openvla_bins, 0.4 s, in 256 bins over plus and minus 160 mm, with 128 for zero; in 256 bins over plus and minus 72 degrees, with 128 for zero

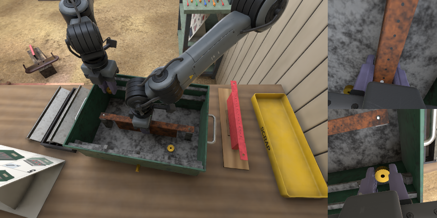R -195 -73 595, 1 52 86, -98 -14 10, 24. L -64 67 620, 1 52 86, 17 -85 51, 28. Base. Camera 640, -1 -51 -86

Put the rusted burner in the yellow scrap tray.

128 128 128 128 128 128 0 127 101 84 128 128 128 0 128 128 128
